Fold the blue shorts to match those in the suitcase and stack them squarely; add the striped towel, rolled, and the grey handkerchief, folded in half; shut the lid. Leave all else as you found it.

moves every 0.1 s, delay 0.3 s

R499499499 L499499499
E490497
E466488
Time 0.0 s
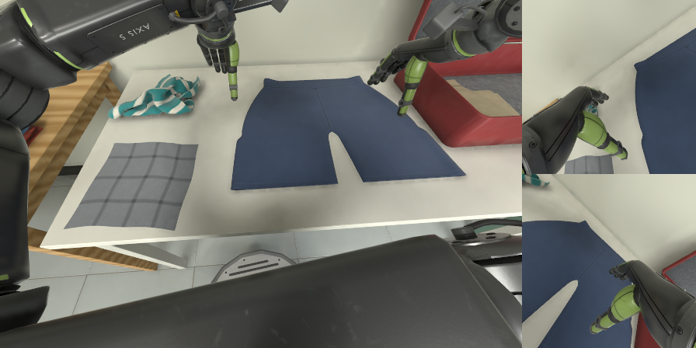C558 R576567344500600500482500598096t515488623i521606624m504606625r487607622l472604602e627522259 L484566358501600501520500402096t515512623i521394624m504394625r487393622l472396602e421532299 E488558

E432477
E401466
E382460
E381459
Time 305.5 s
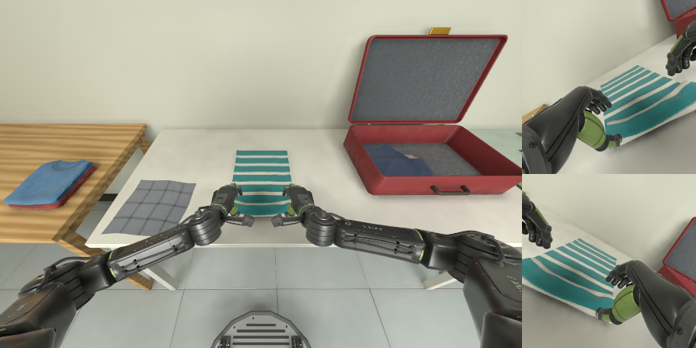C546 R525638344482589542501458591056t515511625i521582626m504583625r488583621l473586609e608595278 L481638344520589542500542409056t515489624i521417625m504417625r487417622l472415609e402610269 E500546

hold
R499499499t500501500r500499500l500499500 L500500499t500499500i500501500m500501500r500501500l500501500
R499504500t500505500i500498500m500498500 L500504500
R499510501t500500499i500500499m500499500r500498500l500498500 L500509501t500498500m500500501r500502500l500502500
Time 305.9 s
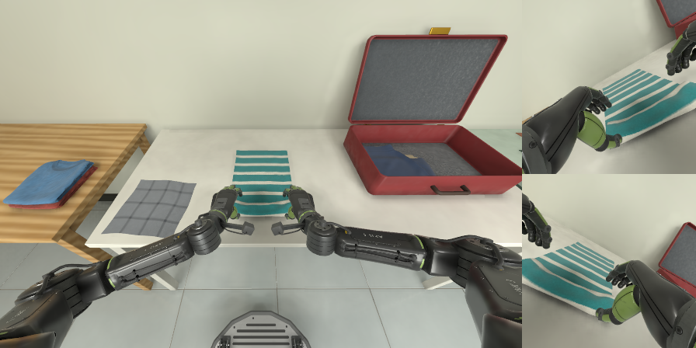C546 R526638344482588544501455589057t515511625i521583626m504583625r488583621l473586609e608596278 L481638344519588544500544410057t515489624i521417625m504417625r487417622l473415609e402610268 E500546

R500512502t500507499i500496499m500497499r500499500 L500512502t501494500i500503500m500501500l500501500
R501512502t500501500i500499500m500499500r500498500l500498500 L500513502501500500500t500498500m500503500r500502500l500502500
R500512502t500505500i500497500m500498500 L500513501t500493499i500504500
R500513501t500499500i500500501m500500501r500497500l500497500 L500512501t500499500m500503500r500503500l500503500
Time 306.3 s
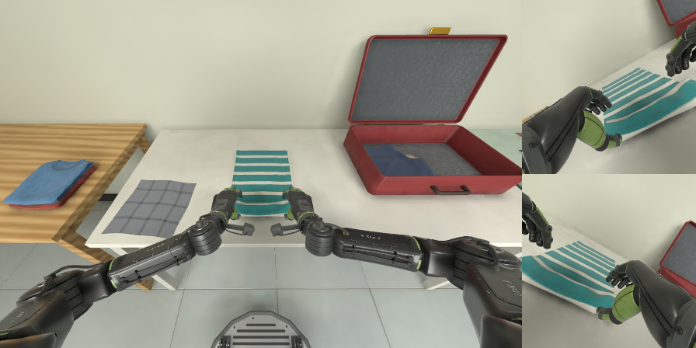C546 R525642344482588544501455590052t515514624i521581625m504581625r488581621l473583609e607598277 L481642345519588543500544410053t515486624i521419625m504418626r487418622l473417609e403611268 E500546

R500512501t500505500i500497500m500498500 L500511501t500493499i500504500l500502500
R500511501t500502500i500496500m500495500r500496500l500496500 L500511501t500499501m500504500r500505500l500504500e501501500
R500509501499500500500t500506499m500497499r500496500 L500509501499500500500t500491499i500505500
R500507502498500500500t501517497i499491499m500495499r500495500l500495500e498498504 L500507503498500500500t500499501m500504500r500504500l500504500
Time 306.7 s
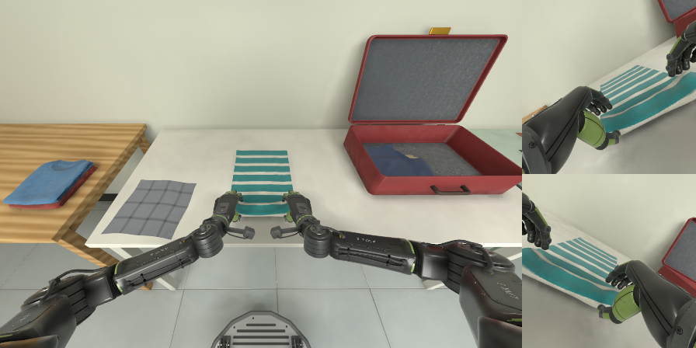C546 R525648345482588544501455590047t515517624i521579626m504580626r488579621l473580609e606600276 L481647346519588544499545411044t515482624i521423625m504422625r487421622l472420609e404613266 E500546

R500504503496500500500t500501500i500498500m500499500r500494500l500494500 L500504503496500500500t500495499i500503500r500503500l500503500
R500501502495500500500t501508499i500494499m500495500r500494500l500494500 L500502502495500500500t501484496i500509499m500506499r500506500l500506500
R500500502t502518494i500488497m500491498r500495500l500495500 L500500502t503470489i500516496m500509497r500506500l500506500
R500500502498500500500t503531488i499482495m500489497 L500499503498500500500t503470488i500517495m500510497r500505500l500505500
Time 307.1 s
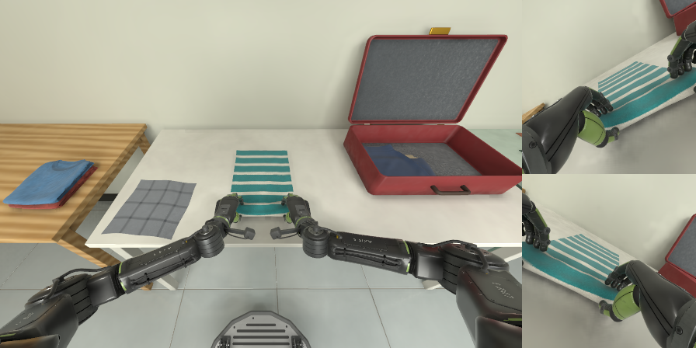C546 R525652347481589541501458591029t516529623i521571625m504575625r488573621l473574609e605600278 L481651347519589541499542409034t515477624i521428625m504426625r487426622l472424609e405613267 E500546

R500500502499500500500t502525490i499485496m500490498r500496500l500496500 L500500502t502480492i499513496m500509498r500505500l500505500
R500500502t501515494i500488497m500492499r500495500l500495500 L499500502500500500500t501487495i499511497r500505500l500505500
R500500502t501514494i500486496m501493499r500495500l500495500 L499500502t501485494i499513497m501507499r500505500l500505500
R500500502t501515493i500485495m501492498r500495500l500495500 L499500502t502485493i500515496m501508498r500505500l500504500
